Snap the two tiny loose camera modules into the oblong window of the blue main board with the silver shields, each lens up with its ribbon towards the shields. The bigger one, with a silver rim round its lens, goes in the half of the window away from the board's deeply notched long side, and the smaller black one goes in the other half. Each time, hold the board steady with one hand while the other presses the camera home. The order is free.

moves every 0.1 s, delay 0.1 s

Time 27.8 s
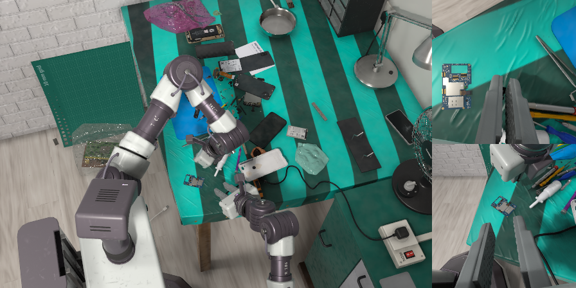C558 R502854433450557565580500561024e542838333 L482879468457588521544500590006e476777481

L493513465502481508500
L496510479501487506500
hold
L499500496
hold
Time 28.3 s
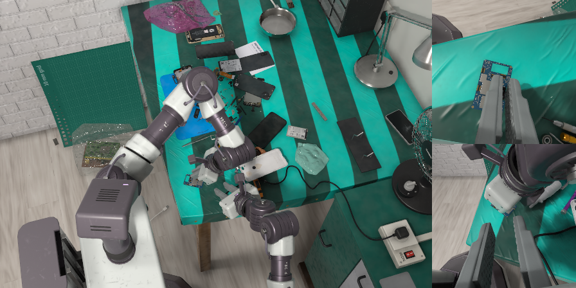C558 R502854433450557565580500561024e542838333 L479883457445583513523500597006e486783477

hold
hold
L500500499
L500500500
L500500501
hold
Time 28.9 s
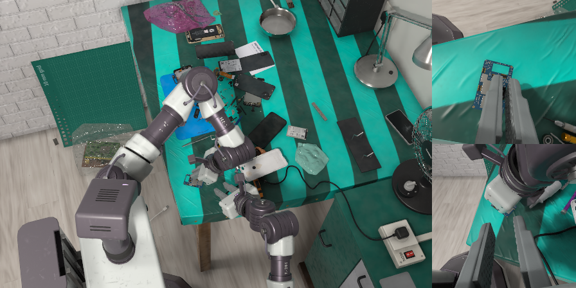C558 R502854433450557565580500561024e542838333 L480883457446583513524500597006e486783477

hold
hold
L491503499
L483507500
L480508501
L484506501
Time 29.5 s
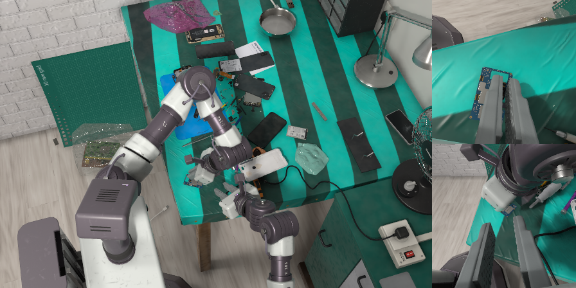C558 R502854433450557565580500561024e542838333 L476885458446583513524500597006e484785478

L490505500
L496505499
L499504499
L500502499
L499501499
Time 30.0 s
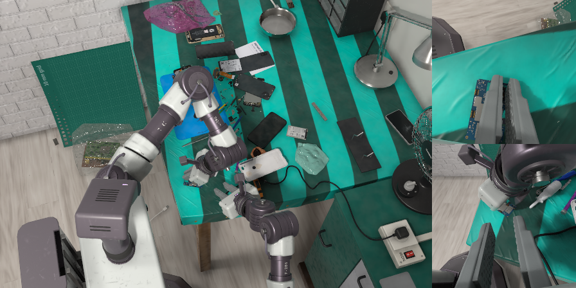C558 R502854433450557565580500561024e542838333 L473888459446583513524500597006e482787480

hold
hold
hold
L500498499500500500506
L501495499
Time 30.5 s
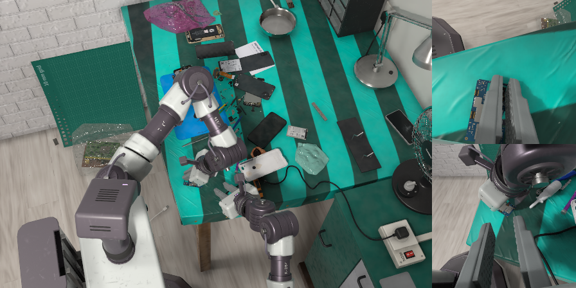C558 R502854433450557565580500561024e542838333 L472889459446583513524500597006e483788480

L506488498e503489495
L510482497
L509485497
L504492498
L500498499
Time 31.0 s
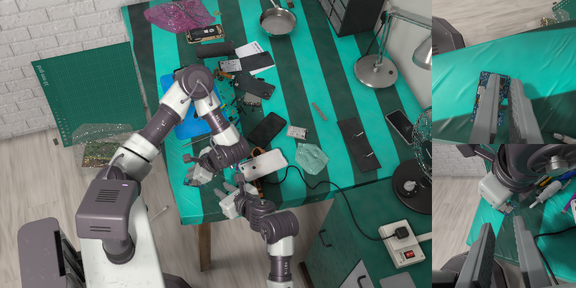C558 R502854433450557565580500561024e542838333 L476883458446583513524500597012e483783478

hold
hold
R492510507500500500476e499500503 L497502499499499493487
R485522515e495504508 L495505499498498486500
R480529521 L492506500497497482500
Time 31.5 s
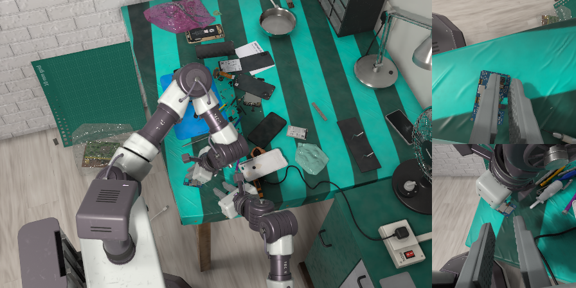C558 R501856435450557565579500561022e542838334 L475884458450586512523500597010e481783479

R480529521 L493506500497497481500
R481529520 L494506499497497481500
R481529520 L495505498497498482500
R480532522 L496502498498498488500
R478534524
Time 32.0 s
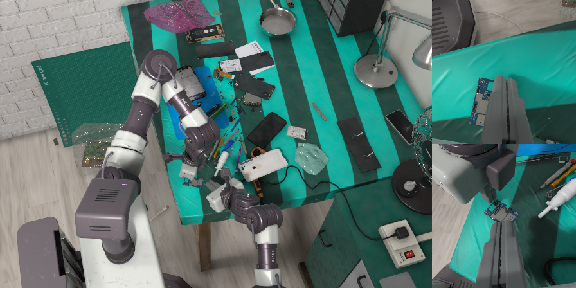C558 R492871446450557565579501561000e536845341 L472887458478597504519501598000e457786492

R478535525 L500499499
R479533524
R486525516
R493515506
hold
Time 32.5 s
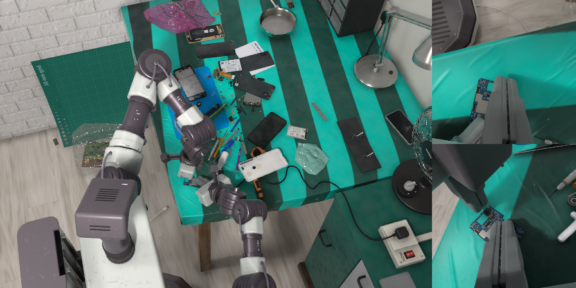C558 R484886457450557565579501561000e526852350 L472887458479598503518501598000e453787493

hold
hold
hold
L499500499
L499501499
L500502499
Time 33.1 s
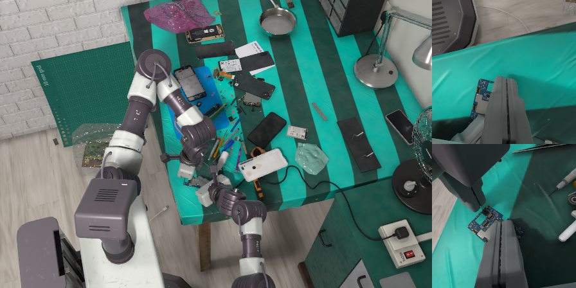C558 R484886457450557565580500561000e526852350 L472887458479598503518500598000e453787493

L500504499
L500504499
L500504499
L500503499
L499503499
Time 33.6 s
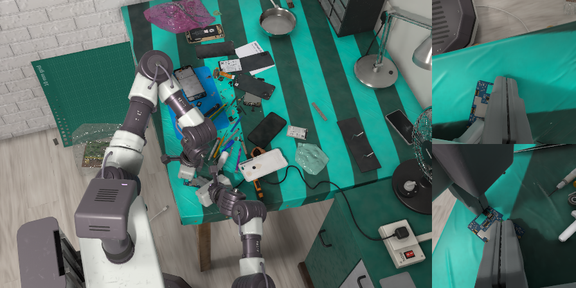C558 R484886457450557565580500561000e526852350 L472889458479598503518500598000e454788493

L499503499
hold
L499503499
hold
hold
R501492497499500500510 L499494499
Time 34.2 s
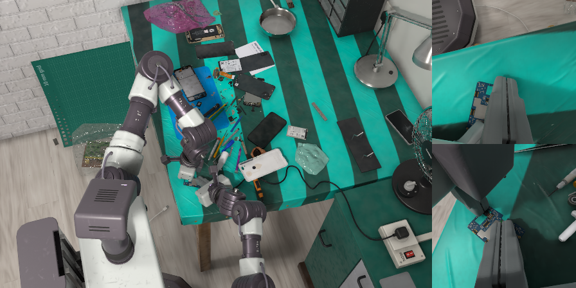C558 R484886457450557565580500561000e526852350 L472890458480598503518500598000e454788493

R502483495499500500508 L499487499
R502482496 L500487499
L499493498
hold
hold
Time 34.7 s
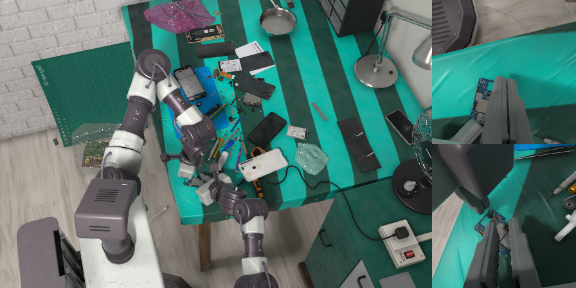C558 R484882456450557565580500560014e528850350 L472886458480598503518500598000e453787493

hold
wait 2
R501492497501500500486 L502487511501508500524
R502486495 L505477526502517500500e488487498
R504484493 L508476541503521500500
R504488492 L509485548503521501500
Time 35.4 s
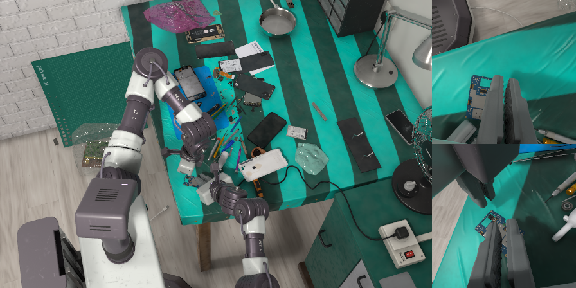C558 R485880456450557565580500560005e529849349 L474882463480598506528500596009e450784493

R505494493 L510493552503521501500
R505497493 L510497552504522501500e489501502
R506497492 L509498551504522500500e492500500
R506494491 L509498549504522500500e491501501
R505492491 L508498548504522500500e490506502
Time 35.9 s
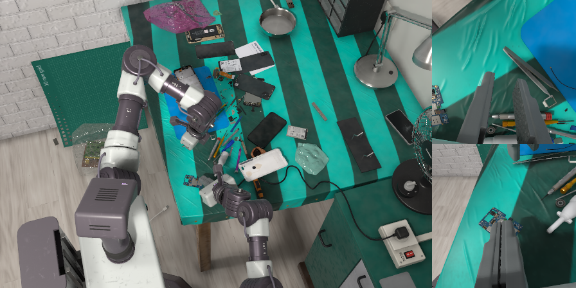C558 R487876452450557565580500560000e531848347 L480879487483597517560496580024e443784494

R505491492 L508499547504522500500e491507502
R505491492 L507499546504521500500e493505501
R505490492 L508498544504521500500e493505501
R505490491 L507498542504522500500e491510502
R505490491 L507498541504522500500e490515503
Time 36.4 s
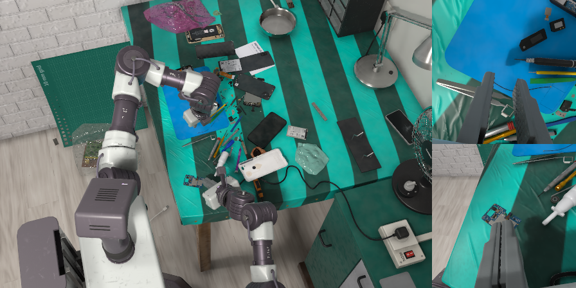C558 R490873449450557565580500560000e534846344 L485878509491596526584494554024e438786495

R505490492e503496498 L506499539504521500500e490517503
R505490492e503496498 L506499539504521500500e491518503
R505490492e504496498 L505499537503522500500e491516502
R505490491e505495497 L505498535503522500500e492514501
R506490491 L504498533504522500500e493512501
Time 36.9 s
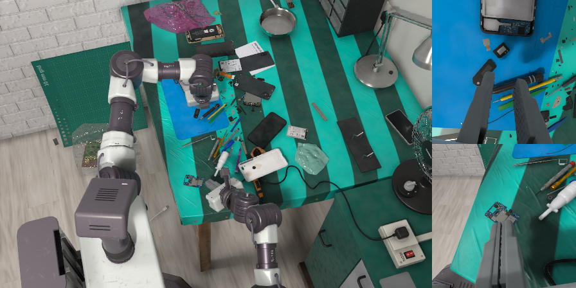C558 R493868445450557565580500561000e536845341 L489878528501595531598492520024e432794497

R506490492 L503498531504521500500e494511501
R505490492 L503498530504521500500e496509501
R505490492 L503499529504521500500e497510501
R505491492 L502499527503521500500
R505491492 L501499525503521500500
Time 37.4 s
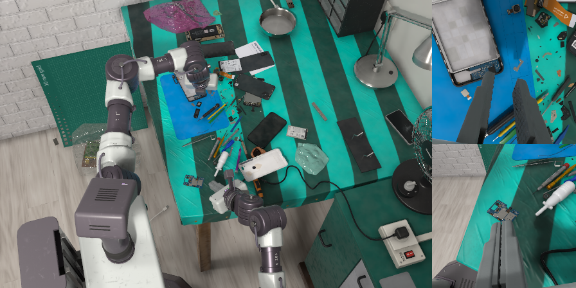C558 R495863441450557565580500561000e538842338 L492878544512594533598493483024e429799497

R505490491 L501498524503522500500
R505490491 L500498523504522500500
R505490492 L499498521504521500500
R505490492 L499499519503521500500
R505490492 L498499517503521500500
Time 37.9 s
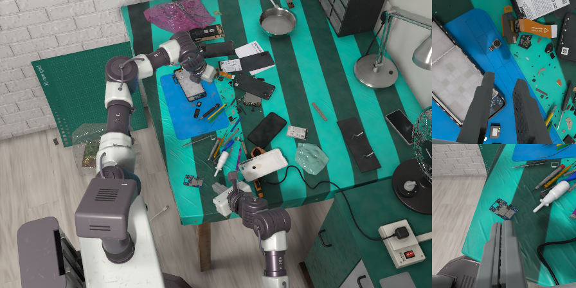C558 R498859438450557565580500561000e541840335 L493878556524592531586495449024e429800497

R505490491e507488495 L498499516503522500500
R505490492e508486494 L497501514503522501500
R505491492e507486494 L498505512503522501500e517506501
R504493494500500500500 L498509508503521500500
R503495495 L498512504503520500500
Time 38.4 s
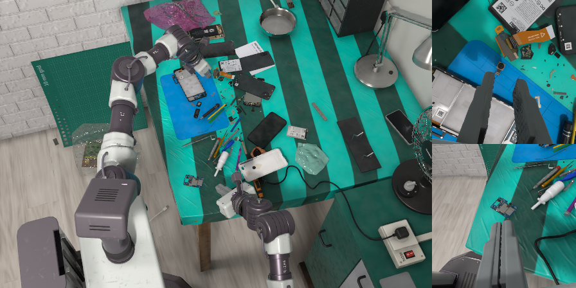C558 R501855434450557565580500561000e544835332 L493879564533591524562498422024e433801497

L498507501502513500500
L499502499
hold
hold
hold
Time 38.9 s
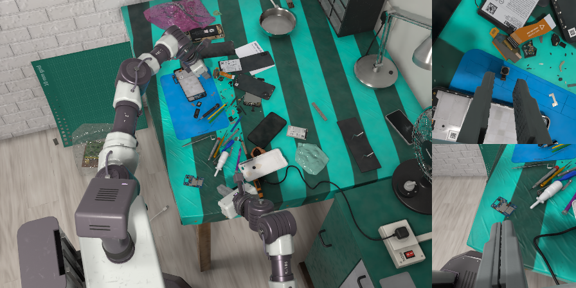C558 R501854433450557565580500560000e544834331 L492883566537591519546500411024e437803497

hold
hold
L498498498
hold
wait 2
L505503500500500500494
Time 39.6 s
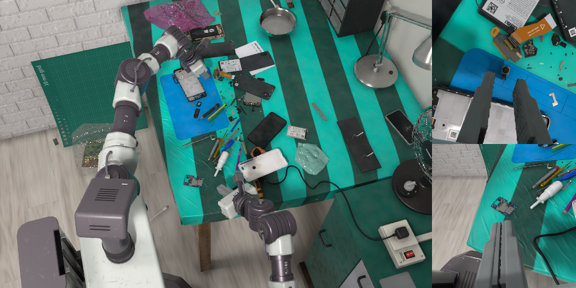C558 R501854433450557565580500560000e544834331 L492883565537591520547500412024e436803497

L509507503
L511509504
L509508504
L506506502
L503505501
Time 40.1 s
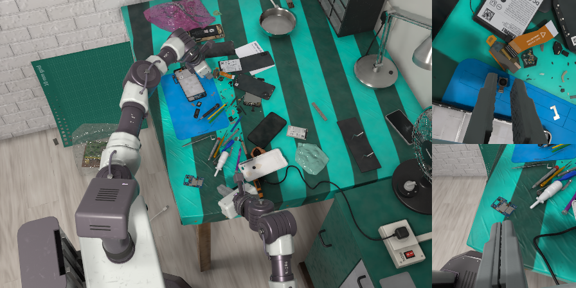C558 R502854433450557565580500560000e544834331 L496886567537591519547499412018e444805497

L501503499
L501501499
hold
hold
hold
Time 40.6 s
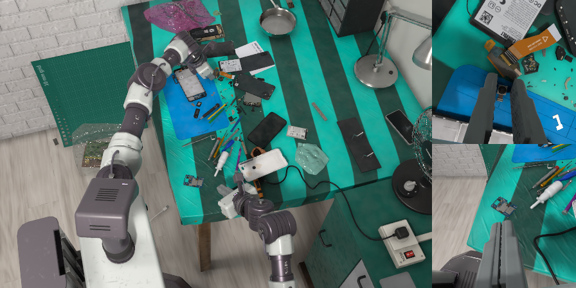C558 R501854433450557565580500560000e544834331 L497888568537591519547500412018e447807496

hold
hold
L499499498501500500490
hold
hold
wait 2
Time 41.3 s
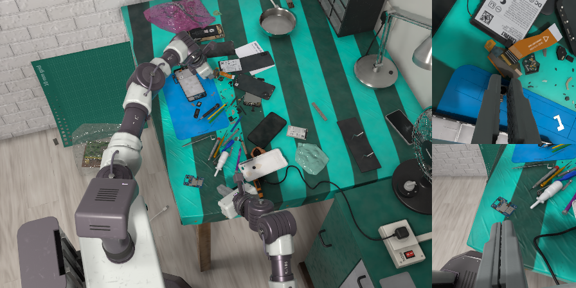C558 R501854433450557565580500560000e544834331 L497889568537591520547500412010e446807496

hold
L499498498500500500497
hold
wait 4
L499492497
L499486497500499500500
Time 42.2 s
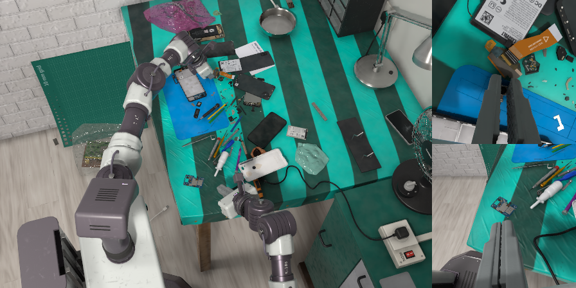C558 R501854433450557565580500560000e544834331 L497889568537591520547500412010e446807496

L500476495499492499500
L502473491498484499500
L504479486497480499500
L504488482497478499500
L503496480496478499500
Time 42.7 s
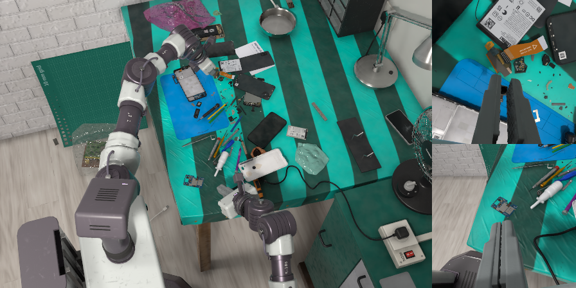C558 R501854433450557565580500561000e544834331 L498880566535591524561498421010e440802497

L503498479496479498500
L502498478497479498500
L502498476497479499500
L502498474497479499500
L501499473496479499500
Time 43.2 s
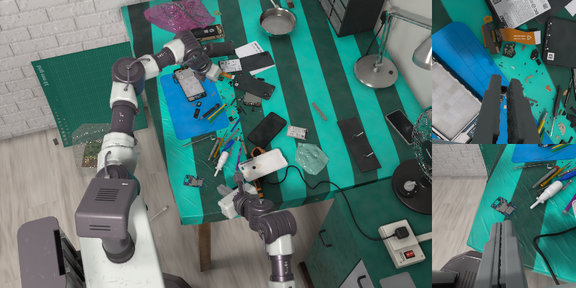C558 R501854433450557565580500561000e544834331 L499879556527592530585492448010e433802497

L499500471496479498500
L499499470496479498500
L498499469497479499500
L498499468497478499500
L498499466496478500500
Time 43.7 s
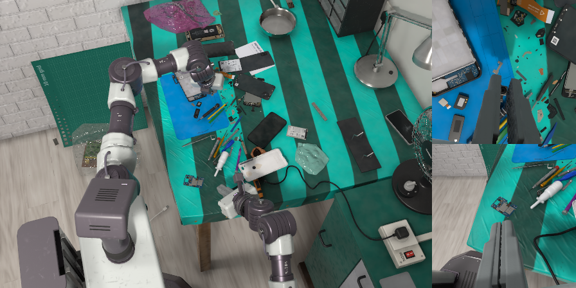C558 R501854433450557565580500561000e544834331 L499879542517593533598488482010e432802497

L497499465496479500500
L496499463497479500500e514494500
L495500462497478500500e513491500
L495500460497478500500e516484499
L494500459497478501500e518478498
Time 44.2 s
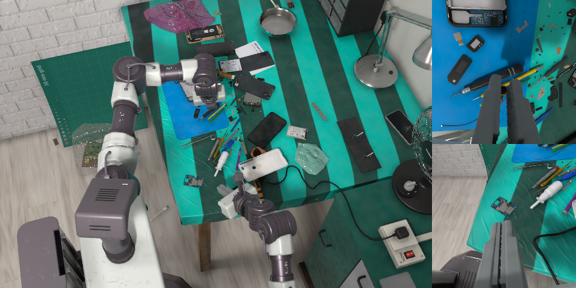C558 R501854433450557565580500561000e544834331 L497879526506594533598488518010e435800497

L493500458497479501500e522474496
L492499457497479502500e524475495
L491499455497478502500e526477494
L491499453497478502500e527479493
L490499451498478503500e528482493
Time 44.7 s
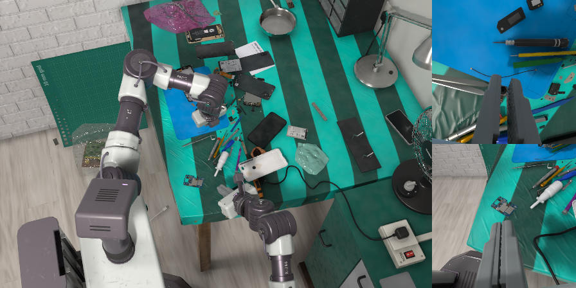C558 R501854433450557565580500561000e544834331 L492879506493595529585490552010e444789495

L489499450498478504500e530485492
L488500448498478504500e530486491
L488500447498478504500e531486489
L488499446498479505500
L487499445499479506500
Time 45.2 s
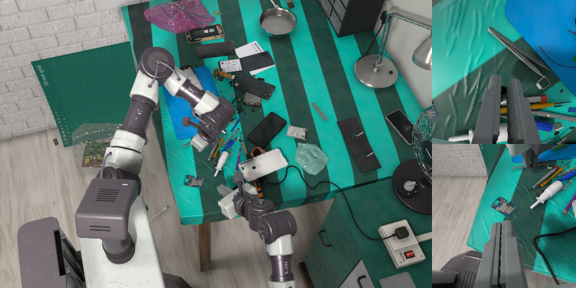C558 R501854433450557565580500561000e544834331 L486879483479595522561495579010e457781490

L487501444499479506500
L487504447499479506500
L489507456499479507500
L491510466499480507500
R499499499 L495508480499486505500
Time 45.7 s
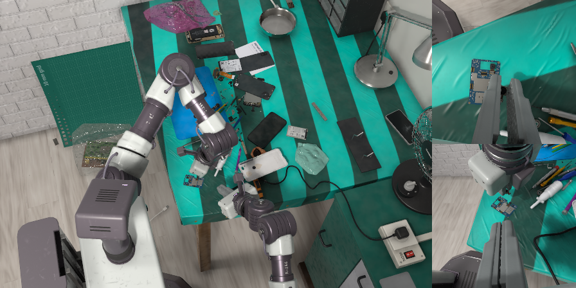C558 R501854433450557565580500561000e544834331 L479881459464592513531499595010e472781485

hold
hold
hold
L492503499
L486508500
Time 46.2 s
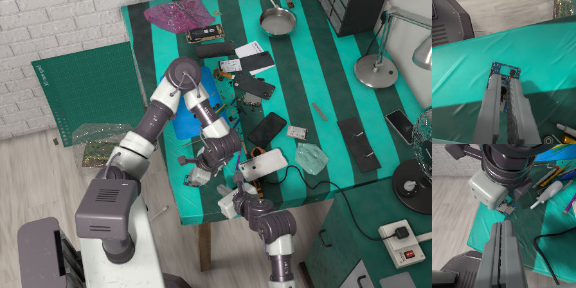C558 R501854433450557565580500560000e544834331 L478883454459591508519500598010e475783484

L483510501e495506503
L486508501e496505502
L491506499
L496505499
L499504499
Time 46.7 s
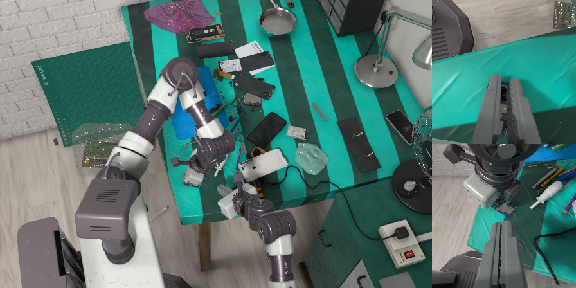C558 R501854433450557565580500560000e544834331 L472887455459591508519500598010e472786486

L499503499
hold
hold
hold
L500498499
L501498500
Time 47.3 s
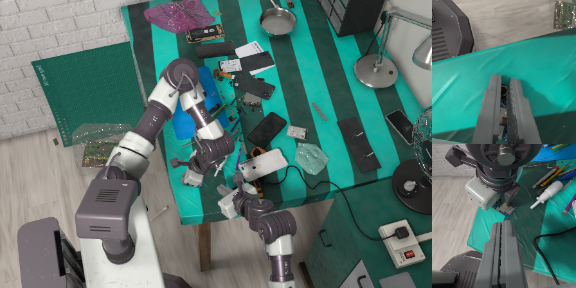C558 R501854433450557565580500560000e544834331 L472888455459591508519500598010e472787486

hold
L500500499
hold
hold
hold
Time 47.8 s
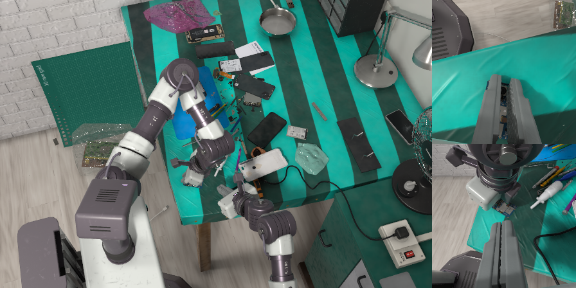C558 R501854433450557565580500560000e544834331 L472888455459591508519500598010e472787486

L499498499501501500506
L500496499
L504488498500500500500
L507482498
L505485498
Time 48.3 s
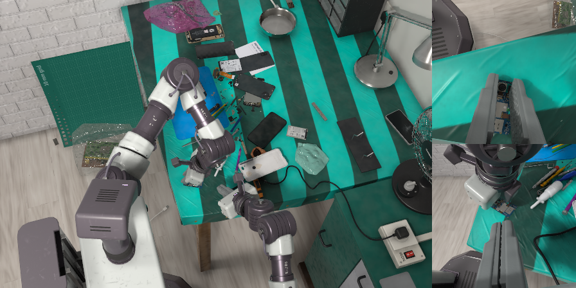C558 R501854433450557565580500560000e544834331 L473886455459591508519500598016e473786485

L502493498
hold
hold
hold
hold
R489516511 L497503499500500494484
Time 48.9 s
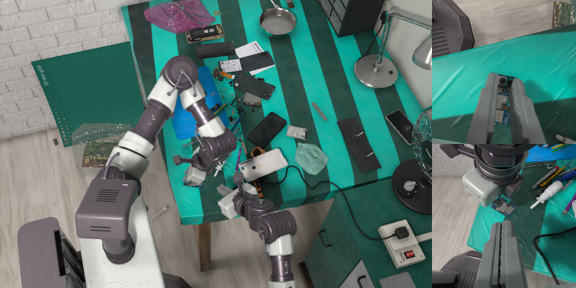C558 R501854433450557565580500560000e544834331 L474883455459591508519500598016e472783485

R479533523 L494506500499499488500
R471545531 L492508500498499483500
R471544532 L492508500497499484500
R474541529 L495505499498500490500
R477538526
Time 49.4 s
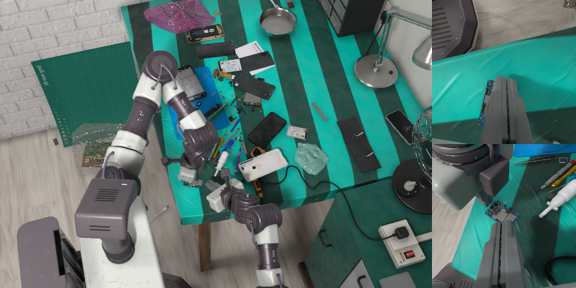C558 R491870446450557565579501561000e538842340 L471887455477597504518500598000e458787492

R478537525 L501499498500500499500
R480535523
R485526516
R493515507
R499505500
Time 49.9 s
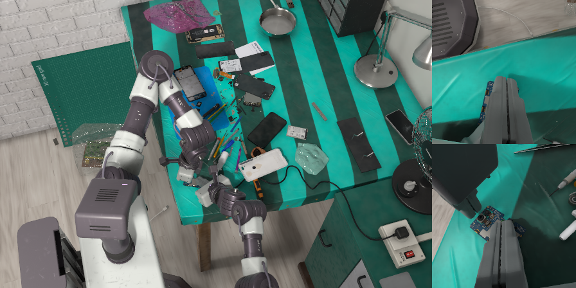C558 R483886457450557565579500561000e528850350 L471887455479598503518501598000e455788493

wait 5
L500499499
hold
hold
L500500500
hold
L499502499
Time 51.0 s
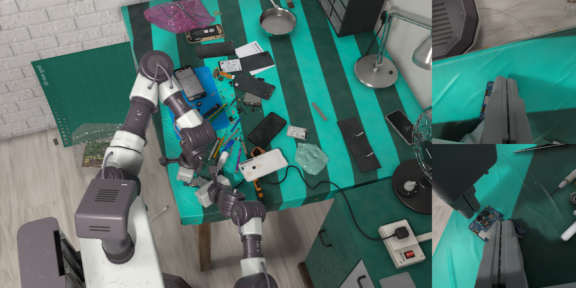C558 R483886457450557565580500561000e528851350 L472887455479598503518501598000e455788493

L499504499
L500505499
L500504499
L500503499
L500503499
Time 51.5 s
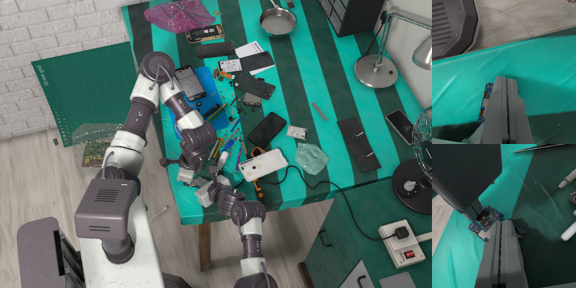C558 R483886457450557565580500561000e528851350 L472889455479598503518501598000e456789493

L500502499
L500503499
hold
hold
R501492497499500500510 L500494499
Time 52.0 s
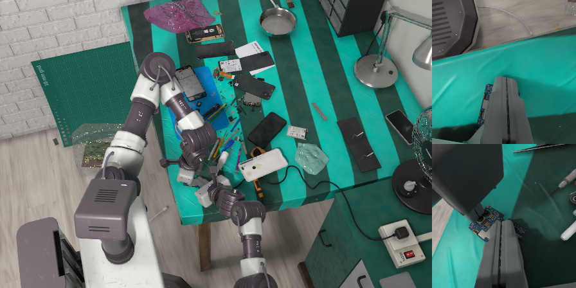C558 R483886457450557566580500560000e528851350 L472890455479598503518500598000e456790493

R503484495499500500508 L500487499
R502483496 L499487499
R500491497 L499493498
hold
hold
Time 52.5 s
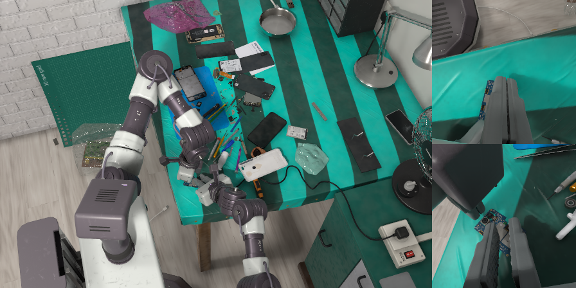C558 R484882456450557565580501560014e529849349 L472886455479598503518501598000e454788493

hold
L499499499
hold
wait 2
R507488491500500500512 L501489499501500500526e501492498
R514475483 L503479498e498484498
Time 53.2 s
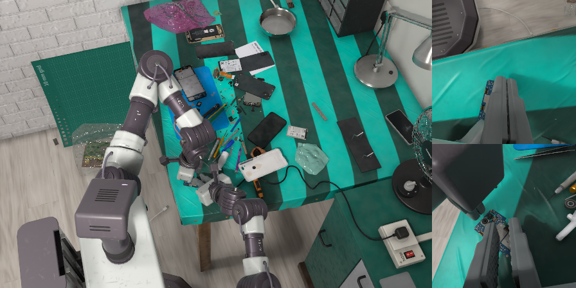C558 R484882456450557565580501560014e529848350 L472886455479598503518501598000e455788493

R520464475 L505471497e496480497
R520462473 L505470497500500500500e494482496
R517468478 L504474498
R512477484 L503481499
R506488491 L501490499
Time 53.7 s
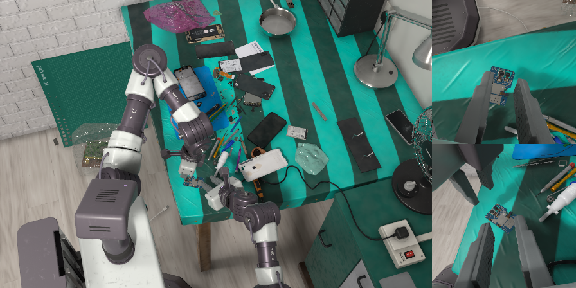C558 R492867445451557565580500560026e537841341 L474873455480598504518500598026e452780491

hold
hold
R499499499 L499499499
hold
hold
